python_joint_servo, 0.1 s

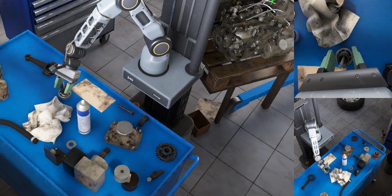R joints 35 25 121 -103 -24 -114, 480 -205 62, 57 8 -82, 14 -99 1, 47. Torso joints 456. Camera 1146 648 1308, -55 -33 -77, -62 78 11
arm.servo_j([0.611, 0.444, 2.120, -1.790, -0.412, -1.987])
arm.gripper.move(0.047)
torso.move(0.456)

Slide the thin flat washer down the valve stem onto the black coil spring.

arm.servo_j([0.603, 0.383, 2.088, -1.990, -0.452, -1.783])
